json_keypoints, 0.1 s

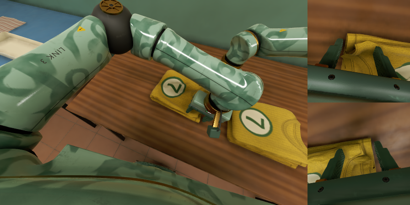R 554 -152 28, -1 13 -99, -28 -95 -12, 58. L 399 -106 29, 14 9 -99, 27 95 12, 59. Base. Head 14 60. Camera 191 16 423, 48 12 -87, 24 -97 0
{"right": {"points": [555.0, -166.9, 147.5, 565.0, -114.3, 33.2, 543.5, -188.9, 23.7]}, "left": {"points": [382.1, -116.7, 147.2, 409.9, -68.3, 33.7, 388.4, -144.2, 23.9]}, "base": [0.0, 0.0, 0.000], "head": [0.244, 1.047]}

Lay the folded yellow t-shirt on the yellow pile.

{"right": {"points": [554.7, -165.6, 143.4, 564.9, -114.0, 28.6, 543.4, -188.8, 19.8]}, "left": {"points": [383.4, -116.3, 142.6, 410.7, -68.4, 28.8, 389.1, -144.3, 19.5]}, "base": [0.2, 0.1, 0.000], "head": [0.241, 1.046]}
